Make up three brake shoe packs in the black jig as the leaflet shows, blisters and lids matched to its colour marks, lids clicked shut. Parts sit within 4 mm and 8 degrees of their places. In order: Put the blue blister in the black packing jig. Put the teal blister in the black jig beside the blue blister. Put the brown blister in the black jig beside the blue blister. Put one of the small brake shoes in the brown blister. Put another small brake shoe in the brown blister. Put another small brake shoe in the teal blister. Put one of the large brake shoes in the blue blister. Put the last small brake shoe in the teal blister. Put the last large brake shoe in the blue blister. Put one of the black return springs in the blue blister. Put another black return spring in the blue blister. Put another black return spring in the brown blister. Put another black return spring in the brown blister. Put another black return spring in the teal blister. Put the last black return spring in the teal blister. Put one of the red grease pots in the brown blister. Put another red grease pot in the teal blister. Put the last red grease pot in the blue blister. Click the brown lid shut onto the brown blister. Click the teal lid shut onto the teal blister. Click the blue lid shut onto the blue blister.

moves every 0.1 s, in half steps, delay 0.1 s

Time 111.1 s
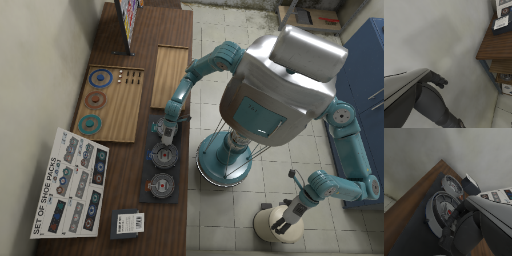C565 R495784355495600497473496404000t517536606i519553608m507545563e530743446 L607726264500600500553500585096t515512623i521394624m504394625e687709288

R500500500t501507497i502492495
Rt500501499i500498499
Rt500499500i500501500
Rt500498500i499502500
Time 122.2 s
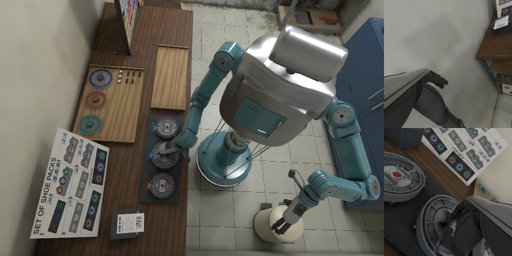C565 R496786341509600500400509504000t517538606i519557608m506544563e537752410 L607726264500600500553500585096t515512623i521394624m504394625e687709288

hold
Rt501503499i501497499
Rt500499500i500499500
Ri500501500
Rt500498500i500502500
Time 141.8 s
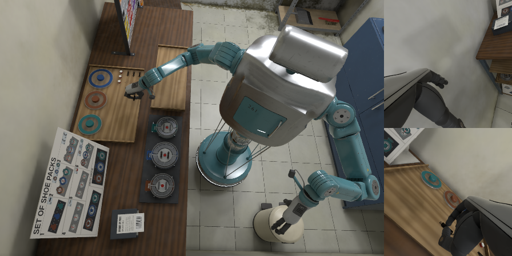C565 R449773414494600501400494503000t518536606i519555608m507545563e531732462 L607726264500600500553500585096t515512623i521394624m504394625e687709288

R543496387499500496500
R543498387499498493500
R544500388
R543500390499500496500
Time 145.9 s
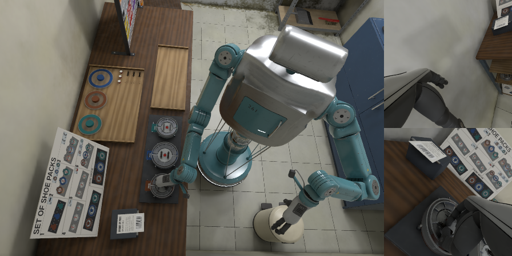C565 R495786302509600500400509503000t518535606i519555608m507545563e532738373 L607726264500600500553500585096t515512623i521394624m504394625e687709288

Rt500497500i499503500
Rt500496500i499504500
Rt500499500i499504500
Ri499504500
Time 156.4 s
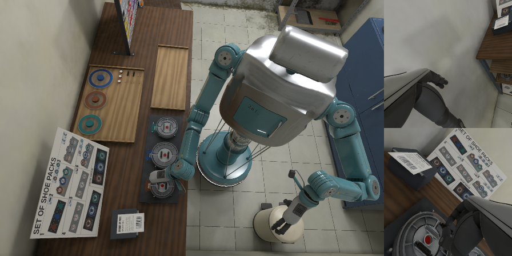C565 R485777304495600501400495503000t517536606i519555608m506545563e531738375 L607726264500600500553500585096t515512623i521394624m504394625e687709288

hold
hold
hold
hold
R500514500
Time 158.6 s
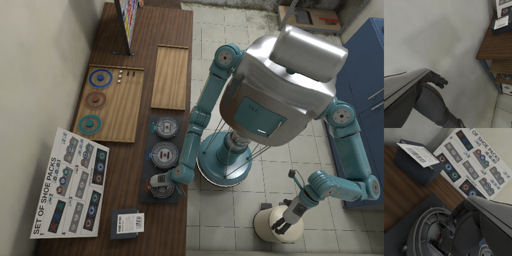C565 R486786302495600500400495503004t517532606i518559608m506544564e532737373 L607726264500600500553500585096t515512623i521394624m504394625e687709288

R500492500
R500474500m500500504
R495458519m500500506
R487452554t500499500i500500499m500500506
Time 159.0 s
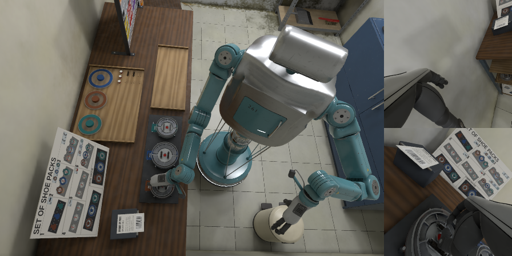C565 R486782302495600500400495503005t518533606i518561608m506544568e532738374 L607726264500600500553500585096t515512623i521394624m504394625e687709288

R477460587m500500502
R470476610m500500502
R468488620501500502500m500500502e478532607
R467492623e479524611
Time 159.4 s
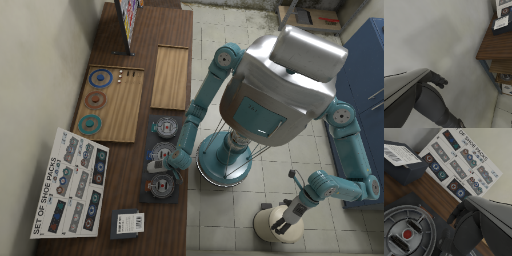C565 R481775319495600500400495503005t518532606i518562608m506543572e529744387 L607726264500600500553500585096t515512623i521394624m504394625e687709288

R467492623501500502500e484516609
R467494623e490508610
R469494622e493500610
R469494622501500502500
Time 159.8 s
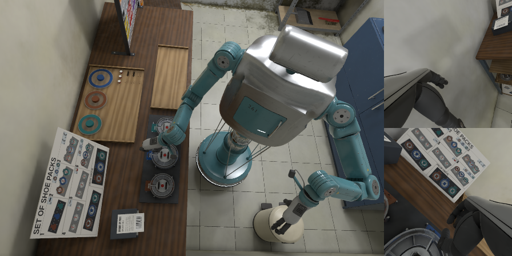C565 R474774345493600500400493503005t518532606i518562608m506543574e525748411 L607726264500600500553500585096t515512623i521394624m504394625e687709288

R469496622
R467498623
R466498621501500502500
R468498620
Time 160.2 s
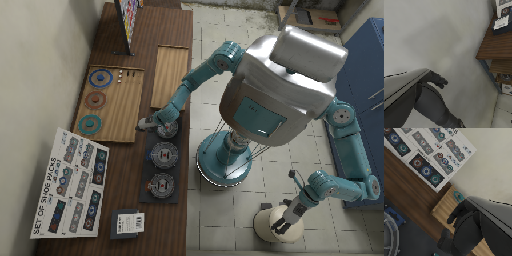C565 R467773371493600500400493502005t518532606i518562608m506543574e526745435 L607726264500600500553500585096t515512623i521394624m504394625e687709288

R469500622
R469502622501500502500e531458588
R469502622
R469504622
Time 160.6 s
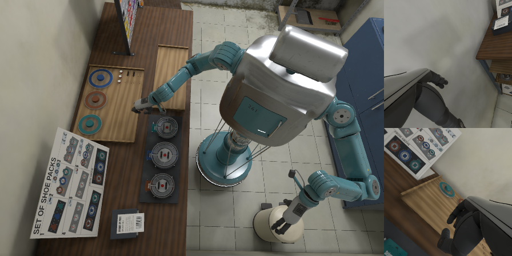C565 R460773397492600500400492502005t518532606i518562608m506543574e532738456 L607726264500600500553500585096t515512623i521394624m504394625e687709288

R469508622
R469510622500500503500
R469512622
R469516622e517458540
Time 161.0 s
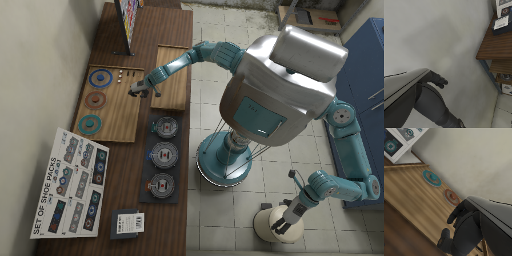C565 R452774423491600500400491501005t518532606i518562608m506543574e539729469 L607726264500600500553500585096t515512623i521394624m504394625e687709288

R468520620501500502500e507458535
R468520620e500460528
R469520619e493460523
R471520615500500503500e489476512
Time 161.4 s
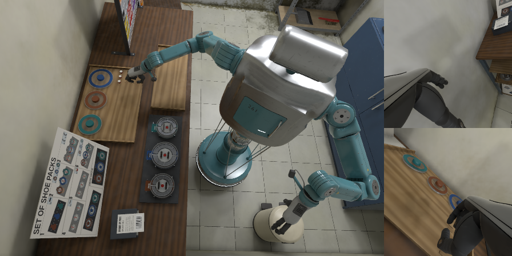C565 R445778450490600500400490501005t518532606i518562608m506543574e541720476 L607726264500600500553500585096t515512623i521394624m504394625e687709288

R476516595501500504500e488488504
R484512566e490496500
R490506536e490502497
R496504514
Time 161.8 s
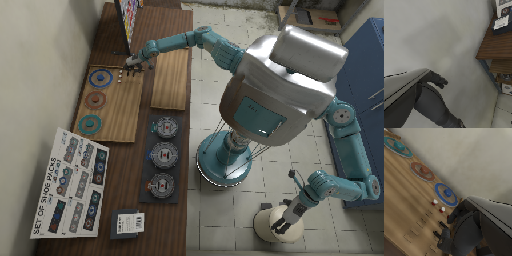C565 R440781470489599500401489501005t518532606i518562608m506543574e538716478 L607726264500600500553500585096t515512623i521394624m504394625e687709288

hold
hold
hold
hold
R502514499
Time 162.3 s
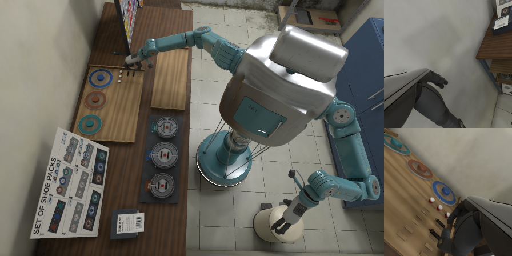C565 R439782472488599500401488501005t518532606i518562608m506543574e538716478 L607726264500600500553500585096t515512623i521394624m504394625e687709288

R503528498
R503538498500502500500
R502542496
R502534499
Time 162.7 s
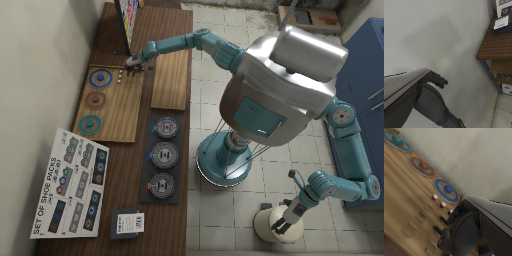C565 R439787471489599500401489501005t518532606i518562608m506543574e537719476 L607726264500600500553500585096t515512623i521394624m504394625e687709288

R502522499
R500510500
hold
Rt500500501
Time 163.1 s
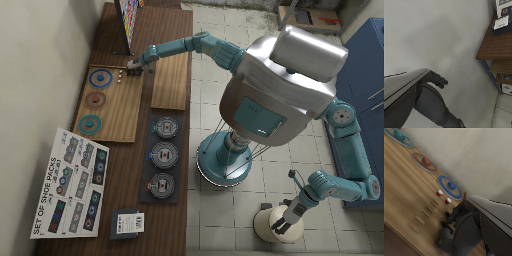C565 R440792471488599500401488502005t517532606i518562608m506543574e536721474 L607726264500600500553500585096t515512623i521394624m504394625e687709288

Rt500502501i500497500
Rt500504501i500495500
hold
Ri500495500
Rt500502500i500495500
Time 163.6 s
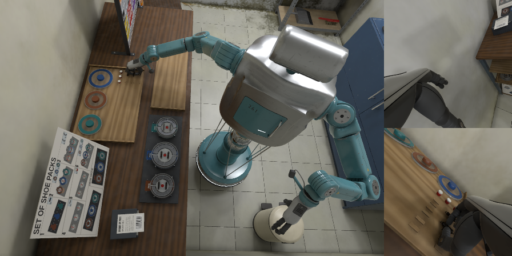C565 R440792471488599500401488502000t517535606i518557608m506543574e536721474 L608726264500600500553500585096t515512623i521394624m504394625e687709288

Rt500502500i500500499
Rt500502500i500501499
Rt500499500i500498499
Rt501501499i501495498m500500499
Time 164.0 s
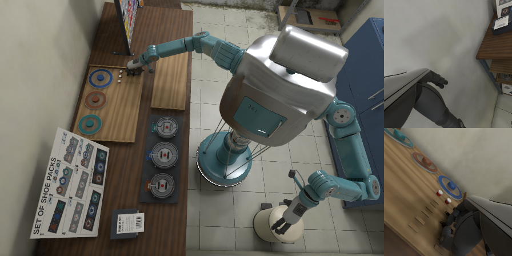C565 R440792471488599500401488502000t517537606i518557608m506543574e536721474 L608726264500600500553500585096t515512623i521394624m504394625e687709288

Rt501503498i501493497m500500497
hold
Rm500500497
Rm500500497
Rm500500497
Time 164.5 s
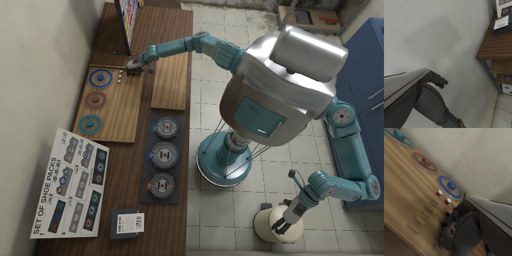C565 R439792471488599500401488502000t518536605i519556608m506544570e536721474 L607726264500600500553500585096t515512623i521394624m504394625e687709288

Rm500500497
hold
R503494500m500500497
R503480500
R500450497i501494497m500500497
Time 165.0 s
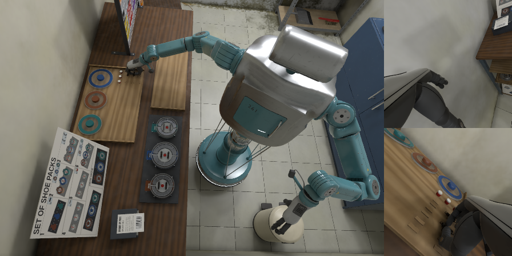C565 R440791471489599500401489502000t518536606i519555608m506544566e536721475 L607726264500600500553500585096t515512623i521394624m504394625e687709288

R500426487
R507430451500500497500
R516450411501500494500t500506497m500501498
R519468385499502493500
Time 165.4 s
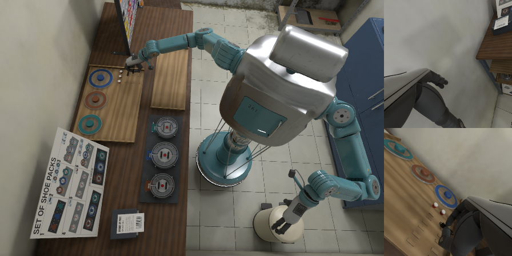C565 R441777464490599500401490502000t518535606i519555608m507544564e540717477 L607726264500600500553500585096t515512623i521394624m504394625e687709288

R523482377499502493500
R528488378499500493500
R535492380499500493500e483526475
R545494383499500493500e483524475
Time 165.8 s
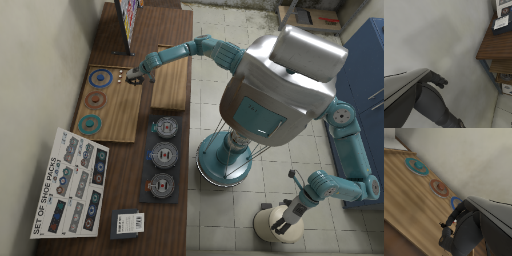C565 R447773438495600500400494503000t517535606i519555608m507545562e539724473 L607726264500600500553500585096t515512623i521394624m504394625e687709288

R553496384499500493500
R561498390499500493500
R569502394498500491500
R577506401498500491500
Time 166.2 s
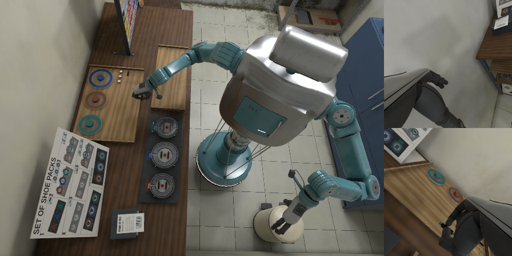C565 R460773414499600501400499503000t517535606i519555608m507545562e536730466 L607726264500600500553500585096t515512623i521394624m504394625e687709288

R584508406499500493500e497532461
R590510414499500493500e503532462
R595514420499500493500e511534459
R594516426499502493500e517536454
